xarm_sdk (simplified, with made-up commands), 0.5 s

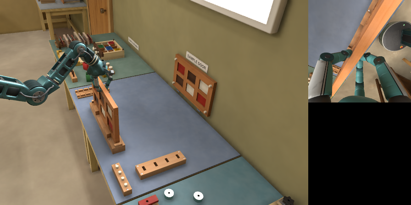R 591 -272 259, 3 -3 -100, -72 70 -4, 11, tips 0 -30 152, 5 3 151, -5 3 148. Base. Camera -353 -858 939, 78 25 -57, 33 -94 4
arm.set_servo_cartesian([591.2, -272.1, 258.7, -177.5, -0.1, -134.2])
arm.set_gripper_position(63)
arm.move_thumb(0.0, -29.5, 152.0)
arm.move_index(4.8, 2.8, 150.8)
arm.move_middle(-5.3, 3.1, 148.0)
base.move(0.0, 0.0, 0.0)

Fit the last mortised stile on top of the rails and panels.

arm.set_servo_cartesian([591.8, -271.0, 256.7, -178.4, -0.3, -134.1])
arm.set_gripper_position(18)
arm.move_thumb(0.0, -30.6, 152.1)
arm.move_index(5.8, 2.8, 150.8)
arm.move_middle(-6.3, 3.1, 148.1)
base.move(0.2, 0.0, 0.0)
